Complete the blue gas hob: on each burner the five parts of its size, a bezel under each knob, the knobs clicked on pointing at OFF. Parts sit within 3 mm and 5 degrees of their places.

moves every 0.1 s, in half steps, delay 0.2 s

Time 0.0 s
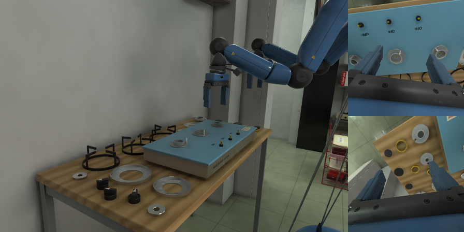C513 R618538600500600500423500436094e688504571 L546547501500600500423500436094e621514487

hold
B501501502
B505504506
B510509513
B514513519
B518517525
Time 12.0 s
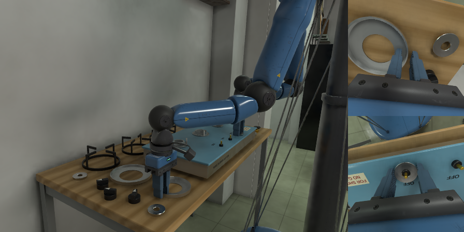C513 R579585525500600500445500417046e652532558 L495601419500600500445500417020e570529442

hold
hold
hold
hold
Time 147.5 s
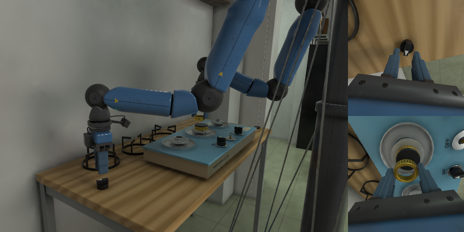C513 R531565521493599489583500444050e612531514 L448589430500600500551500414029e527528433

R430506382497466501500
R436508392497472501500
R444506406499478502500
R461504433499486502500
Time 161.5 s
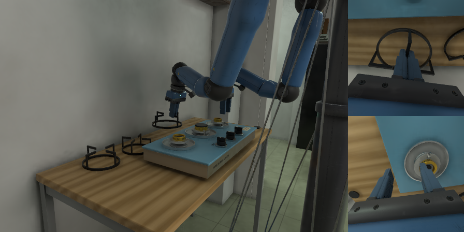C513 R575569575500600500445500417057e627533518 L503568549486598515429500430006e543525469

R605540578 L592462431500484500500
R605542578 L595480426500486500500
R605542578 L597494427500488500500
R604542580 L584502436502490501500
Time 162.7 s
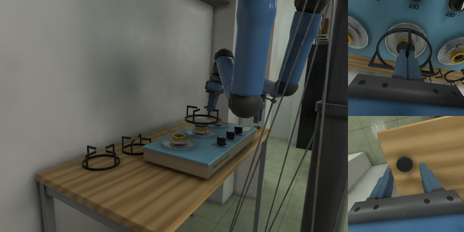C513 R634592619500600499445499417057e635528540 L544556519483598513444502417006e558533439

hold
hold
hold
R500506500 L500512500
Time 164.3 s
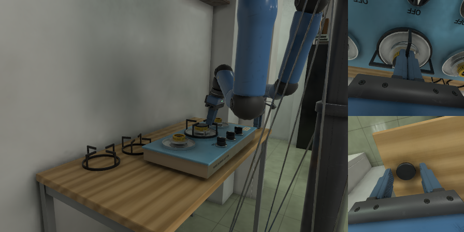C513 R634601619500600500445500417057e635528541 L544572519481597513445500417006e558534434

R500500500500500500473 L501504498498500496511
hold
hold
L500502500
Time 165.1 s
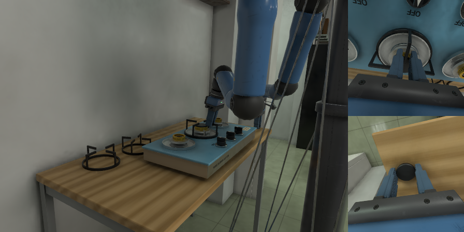C513 R634601619500600500445500417039e635528541 L544573519482598512445500417017e558534434

R497486498 L500484500
R488472493 L496470500500498500505
R467460478 L482460499
R442454461 L463456496499498497500
R418452442 L430470493498492496500
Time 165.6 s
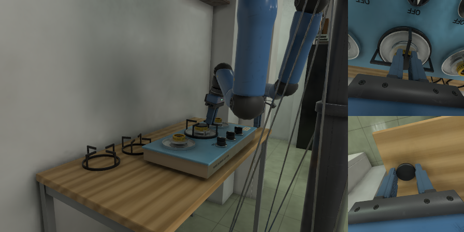C513 R633598619500600500445500417039e635529539 L544569519482598512445500416017e558534435

R403454433 L399490494498486496500
R397454430 L380500491496482495500
R397454430 L370502493496478495500
R397456430 L370514493497476494500
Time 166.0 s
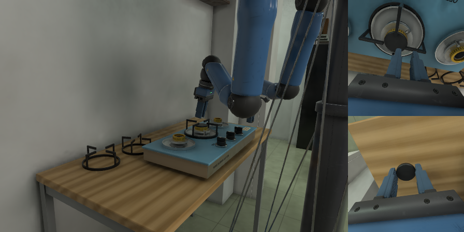C513 R616588607500600501445501417039e632532529 L529563518484598510450500413022e557533440

R397456430 L372528492497474494500
R397454430 L375544491497474494500
R396454432 L381554492497476494500
R395458431 L395554493499480495500
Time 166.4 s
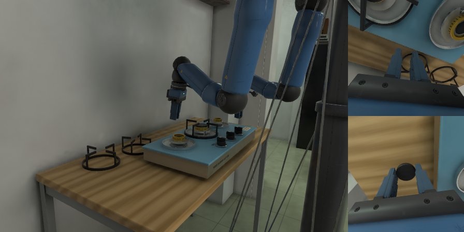C513 R594578592501600501445501417039e629533521 L501566516489599504466500406022e549532449

R396460432 L410546495499486497500
R405472437 L437532497500492500500
R419484445499500502500 L462518498500496500500
R444490462 L484508500
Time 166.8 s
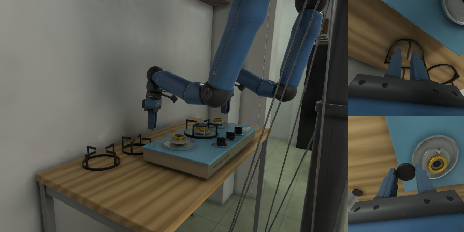C513 R571568576501600501445501417039e624532521 L477578514493600501481500402022e536528456

R465494477 L497502501
R483498490
hold
hold
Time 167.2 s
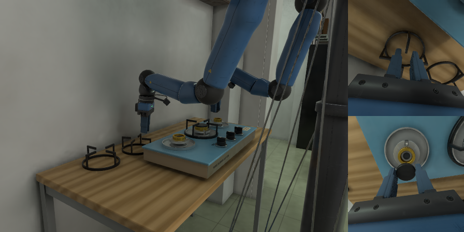C513 R558566567500600500445500417039e619531522 L472580514494600501483500402022e533527458

hold
R511510493 L501514498
R523520485 L502528497
R524528486 L502534497
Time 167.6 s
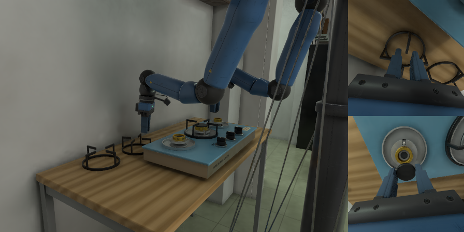C513 R557566567500600500445500417039e619531522 L472580514493600501483500402022e533527458

R518532490 L501532498
R509528496 L501526498
R503522499 L500518500
R500512500 L500510500
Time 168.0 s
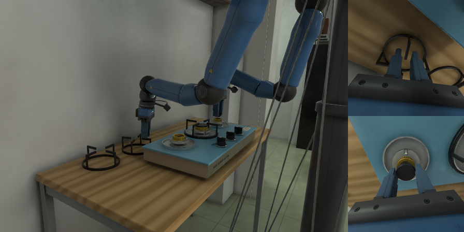C513 R561572564500600500445500417039e624533518 L472587514494600501483500402022e534527458

hold
hold
R500500500500500500513 L500500500500498500478
hold
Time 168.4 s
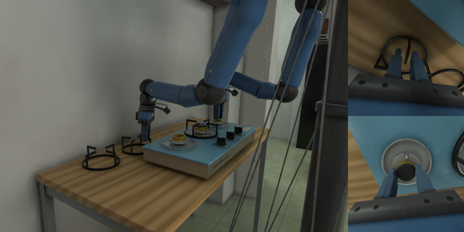C513 R562575564500600500445500417039e625533517 L472590514493600501483500402022e534527458

hold
hold
hold
hold
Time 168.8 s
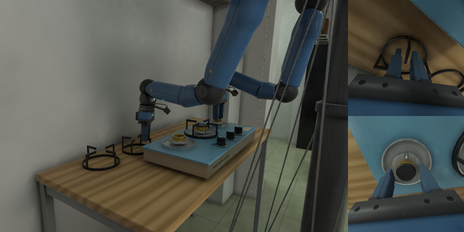C513 R562575564500600500445500417052e625533517 L472590514494600501483500401016e534527458

hold
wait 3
R501486503 L503484499
R503472511500500500514 L506468501
R508466537501502503500 L517444507501504503500
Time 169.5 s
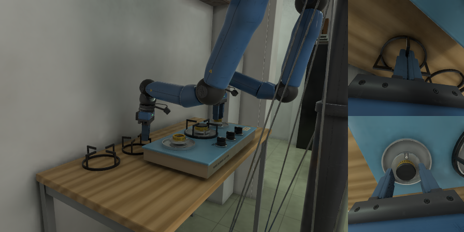C513 R562575564500600500445500417052e625533517 L472590514494600501483500401006e534527458

R515468569503506506500 L531420514501506503500
R521482598508508510500 L550402522500508500500
R525500619511512513500 L565398532500510500500
R527522627512514514500 L580406541503512502500
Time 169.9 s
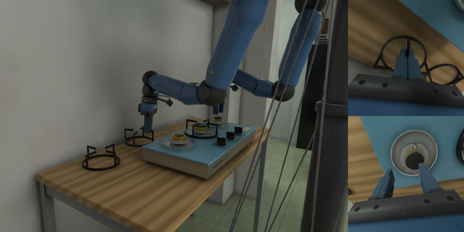C513 R563568573497600501443499418060e622532521 L476578515493600502481500402006e536528457

R526536629514514515500 L592418545507512504500
R523540625516516516500 L598434546510514506500
R523540625518518517500 L605448550514514508500
R523542625519518518500 L612470555511514504500
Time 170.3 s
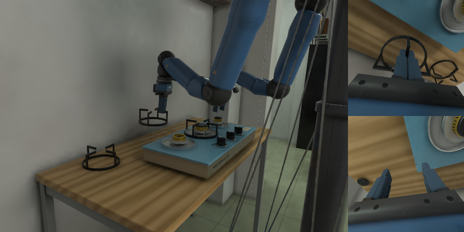C513 R568572600487599510435499424066e621530530 L493558523492600505473502404006e541528459

R525542626519516516500 L618490556507516500500
R525542626517516515500 L621498555502516497500
R524540624518514513500 L621500555499516497500
R523536611514512511500 L621498555499516497500
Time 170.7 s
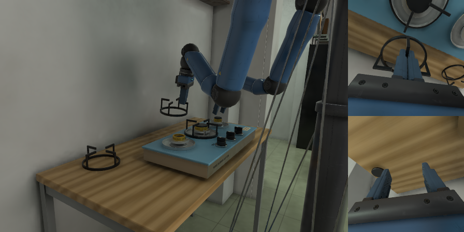C513 R574581628477594524426499433066e621527541 L517551535489599513462508408006e548529460

R519530593510510506500 L623498555499514497500
R513520564507506504500 L622498553497514498500
R508512537505502503500 L618500551494512499500
R504504516 L605508543489510498500
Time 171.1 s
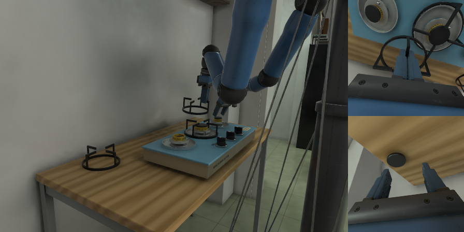C513 R579590652473589535420500440066e619518558 L543551547493599513452508412006e555527467

R501500503 L586518535487508499500
L558520523491504499500
L533516515
L513508505
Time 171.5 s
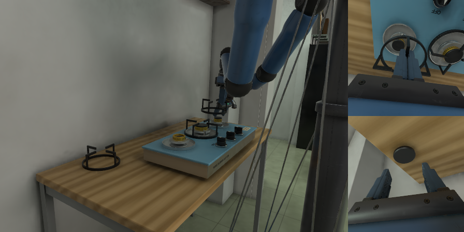C513 R580591658472588537420500440066e619514563 L566554556494600505445501416006e563522479

hold
hold
L500498500
L502500501
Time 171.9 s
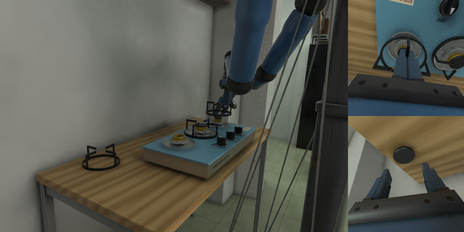C513 R580591658472588538420500440066e619515563 L570556558495600504445500416006e564521480

R500504500 L500512500
R500510500 L500526500
R498514499 L499536497
R499514497 L498538499
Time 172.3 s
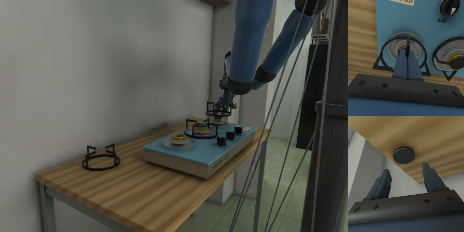C513 R580592658472588538420500440066e619514563 L570558559495600504445500416006e564521480

R501514498 L500536500
R500516500 L501530498
R500514500 L501526498
R501512498 L500522500
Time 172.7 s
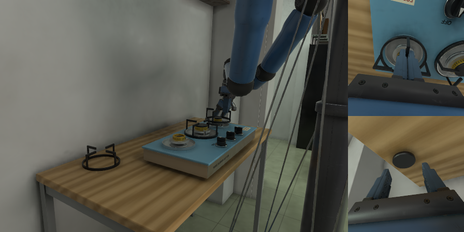C513 R580595657472588537420500440066e618513564 L570566558495600504445500416006e564522478

R500514500 L500516500
R500514500 L500512500502500501500
hold
R501502498
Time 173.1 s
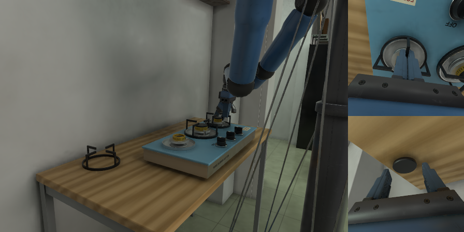C513 R580599657472588538420500440066e617511567 L570572558495600504445500416006e564522477

hold
R500500500500500500473 L501500498500500500512
hold
hold
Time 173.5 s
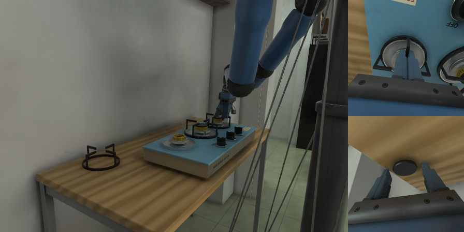C513 R580600657472588538420500440066e617510568 L570573558494600504445500416006e564523477

hold
hold
L500500500
hold
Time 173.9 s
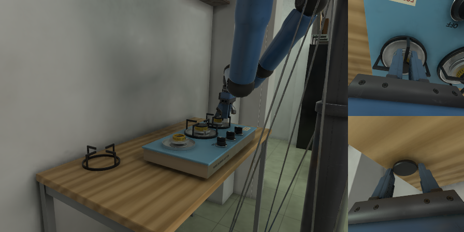C513 R580600657472588538420500440049e617509568 L570573558495600504445500416018e564523477

hold
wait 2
R498484496 L498484499
R495470488 L497470498500500500505
R487460467500496500500 L487464490
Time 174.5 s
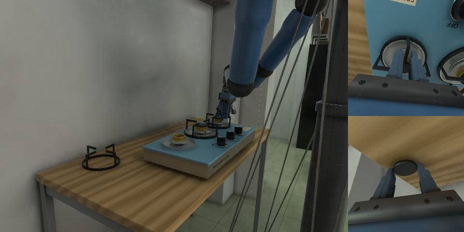C513 R580600657472588537420500440048e617509568 L570572558495600504445500416018e564523477

R478454447500492500500 L476462481
R469448426500488500500 L453470465501500503500
R458442406500482500500 L422486447
R451438390500478500500 L401498432501498503500
